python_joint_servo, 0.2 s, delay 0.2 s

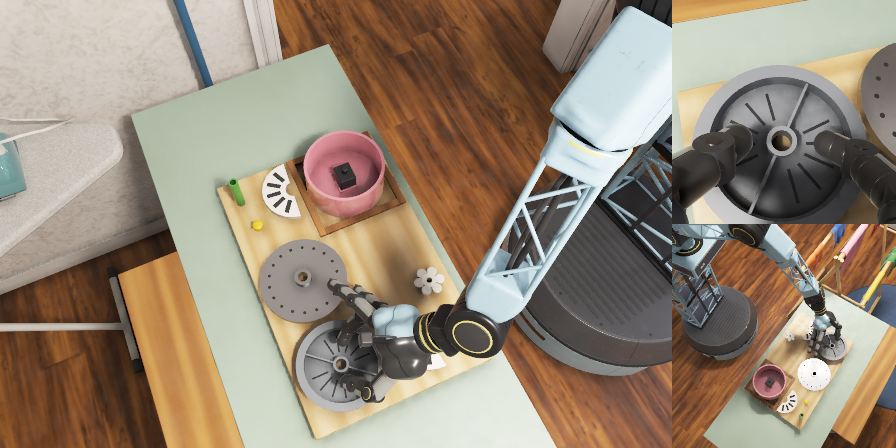R joints 8 56 15 100 61 -33 45, 889 -52 86, 59 -32 -74, -45 -89 3, 46, tips 0 -36 176, 30 125 157, 0 34 178, -30 123 159. Torso joints 560. Camera 990 136 1076, -20 -38 -90, -85 52 -3
arm.servo_j([0.146, 0.981, 0.266, 1.750, 1.059, -0.577, 0.778])
arm.gripper.move(0.046)
arm.move_thumb(0.000, -0.036, 0.176)
arm.move_index(0.030, 0.125, 0.157)
arm.move_middle(0.000, 0.034, 0.178)
arm.move_ring(-0.030, 0.123, 0.159)
torso.move(0.560)

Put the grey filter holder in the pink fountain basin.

arm.servo_j([0.149, 1.026, 0.263, 1.714, 1.045, -0.575, 0.791])
arm.gripper.move(0.040)
arm.move_thumb(0.000, -0.033, 0.175)
arm.move_index(0.030, 0.125, 0.158)
arm.move_middle(0.000, 0.029, 0.177)
arm.move_ring(-0.030, 0.124, 0.158)
